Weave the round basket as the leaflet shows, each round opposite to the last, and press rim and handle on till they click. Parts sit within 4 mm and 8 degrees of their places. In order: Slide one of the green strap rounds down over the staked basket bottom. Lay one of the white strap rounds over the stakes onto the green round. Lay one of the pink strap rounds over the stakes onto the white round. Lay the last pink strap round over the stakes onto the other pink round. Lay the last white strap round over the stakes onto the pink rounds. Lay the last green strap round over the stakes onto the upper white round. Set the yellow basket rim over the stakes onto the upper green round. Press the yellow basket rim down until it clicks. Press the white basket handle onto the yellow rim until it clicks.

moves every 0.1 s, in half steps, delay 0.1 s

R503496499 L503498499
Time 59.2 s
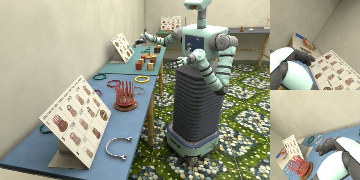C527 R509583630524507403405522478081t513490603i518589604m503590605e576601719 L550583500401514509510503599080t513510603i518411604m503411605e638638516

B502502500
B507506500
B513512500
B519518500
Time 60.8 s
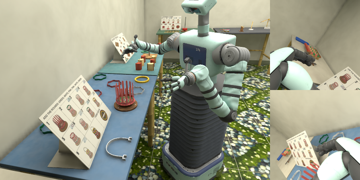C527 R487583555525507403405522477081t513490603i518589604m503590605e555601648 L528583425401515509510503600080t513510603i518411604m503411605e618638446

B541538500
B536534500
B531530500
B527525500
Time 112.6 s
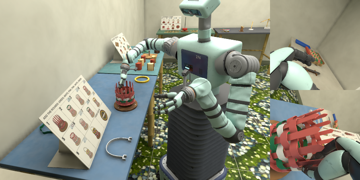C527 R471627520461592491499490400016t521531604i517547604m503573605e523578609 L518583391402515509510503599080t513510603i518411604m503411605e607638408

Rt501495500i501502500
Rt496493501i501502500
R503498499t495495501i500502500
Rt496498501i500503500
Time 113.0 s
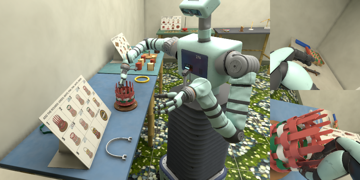C527 R471627520461592491499490400023t522526604i518549604m503573605e523578609 L518583392401515509510503599080t513510603i518411604m503411605e607638408

Ri500504501
Rt499501500i500503501
Rt499501500
R503494499
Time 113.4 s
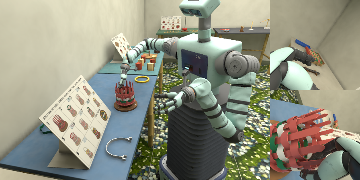C527 R471627520461592491499490400027t518524605i518553605m503573605e523578609 L518583391401515509510503599080t513510603i518411604m503411605e607638408

R503480499
R503464499
R503450499
R503440499
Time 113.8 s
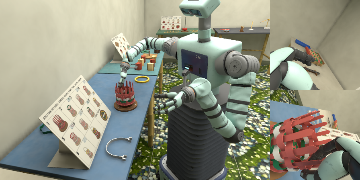C527 R471624520461592491499490400026t518524605i518553605m503573605e523575609 L518583392401515509510503599080t513510603i518411604m503411605e607638408

R500438500
R489442502500504500500
R458462515502512501500
R429484530503522502500
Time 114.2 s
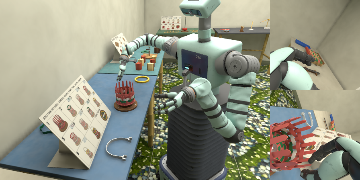C527 R470611520462592492498490401026t518524605i518553605m503573605e523569609 L518583391401515509510503599080t513510603i518411604m503411605e607638409

R417500538503526502500
R416510542505526503500
R419514542505526503500
R422516541505526503500e473494482
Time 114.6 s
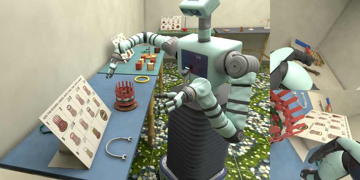C527 R452611528460592501480493402026t518524605i518553605m503573605e519563606 L518583391402515509510503599080t513510603i518411604m503411605e607638408

R417520541505528503500e467520480
R416524535505528503500e464546478 Le497500501
R415526530505528503500e460564470
R415528522505528503500e455570463 Le502498497
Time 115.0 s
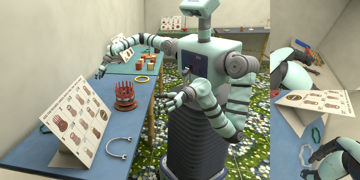C527 R436615536460591511463495407026t518524605i518553605m503573605e512567602 L518583391402515509510503599080t513510603i518411604m503411605e606638409

R416532511505528503500
R415536498507530504500
R416532482507528504500
R421534466505524503500
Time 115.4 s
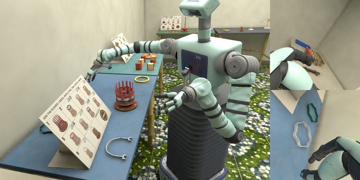C527 R416622540464590522444498417026t518524605i518553605m503573605e502582591 L518583392402515509510503599080t513510603i518411604m503411605e607638408

R430532446505522503500
R442528432505518503500
R457522425505514503500
R469518424504510505500
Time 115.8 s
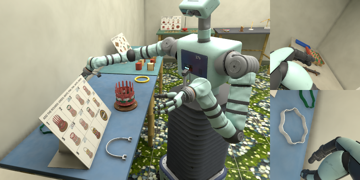C527 R397631530469589532429500430026t518524605i518553605m503573605e490591570 L518583392401515509510503600080t513510603i518411604m503411605e607638408

R480512436502506504500
R489504452
R497500472
hold
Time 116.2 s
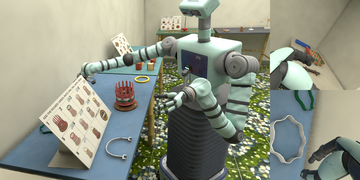C527 R392635517470589535425500434026t518524605i518553605m503573605e486592554 L518583391401515509510503600080t513510603i518411604m503411605e607638408

hold
R503496499
R503498499
R503510499500502500500
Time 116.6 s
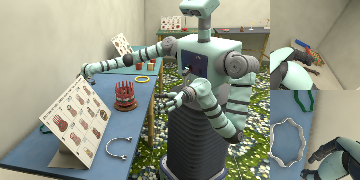C527 R392635515469588535425500433026t518524605i518553605m503573605e486592553 L518583392401515509510503599080t513510603i518411604m503411605e607638408

R503524499
R503536502502502501500
R504544501
R503542499
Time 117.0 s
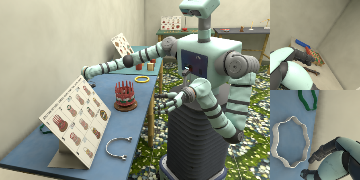C527 R392641516469588536425500434026t518524605i518553605m503573605e486594551 L518583391401515509510503599080t513510603i518411604m503411605e607638408

R503536499499502502500
R504526501
R504516501
R504510501
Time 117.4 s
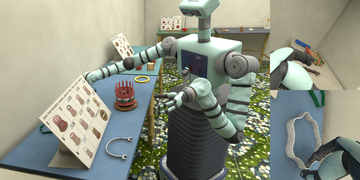C527 R392650516469588536424500435026t518524605i518553605m503573605e487598548 L518583391401515509510503599080t513510603i518411604m503411605e607638408

R503506499
hold
hold
hold
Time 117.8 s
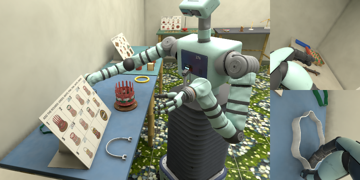C527 R392652516469588536424500435026t518524605i518553605m503573605e487598547 L518583391401515509510503599080t513510603i518411604m503411605e607638408

R504496501
Rt500503500i500498500
Rt499504500i500497500
Rt499504500i500497500
Rt499505500i500496499
Rt500505500i500496499
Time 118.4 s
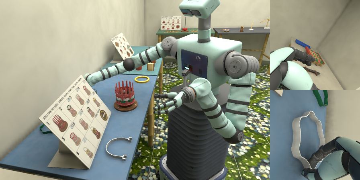C527 R392652516469588536424500435022t517528605i518551605m503573605e487598547 L518583391401515509510503599080t513510603i518411604m503411605e607638408

Rt501506499i500496499
Rt501506499i500496499
Ri500496499
Rt500504499i500496499
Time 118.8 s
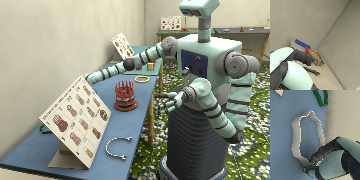C527 R392652516469588536424500435014t517533604i518546604m503573605e487598547 L518583391401515509510503599080t513510603i518411604m503411605e607638408

Rt501505499i499495498
hold
Ri499495498
Rt501503499
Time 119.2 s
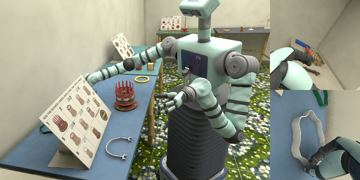C527 R392652516469588536424500435012t518535604i517545604m503573605e487598547 L518583391401515509510503599080t513510603i518411604m503411605e607638408

R503494499t500501499i500495498
R503484499t501500500
R505472503
R517456526500492500500
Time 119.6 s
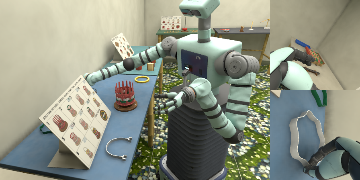C527 R392651516469588536424500435013t517533605i517544604m503573605e487598547 L518583391401515509510503599080t513510603i518411604m503411605e607638408

R529440546500484500500
R543428551500478500500t499503499i500496498
R553424543498472499500i500495498
R561422527499466497500t500503499
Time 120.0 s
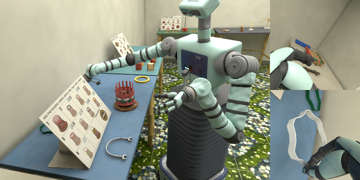C527 R398637525464588532433500426013t518532605i518543603m503573605e490595565 L518583392401515509510503599080t513510603i518411604m503411605e607638408

R565422515501464498500
R566426506500464500500t501505499
R566430499499464497500i499495498
R568432495499464497500
